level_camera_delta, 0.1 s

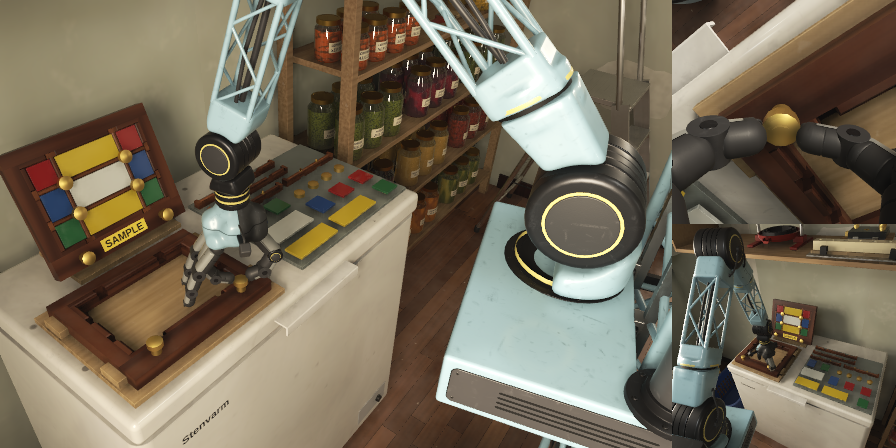R -156 728 822, 0 100 -1, -96 0 -28, 20, tips 0 -24 158, 30 96 176, 0 19 160, -30 96 176. Base. Camera 1649, 2 58 81, 100 -4 0

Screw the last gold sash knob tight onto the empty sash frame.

R502503497501561499485t500510496i500500500m500486493r500500500 B500500500
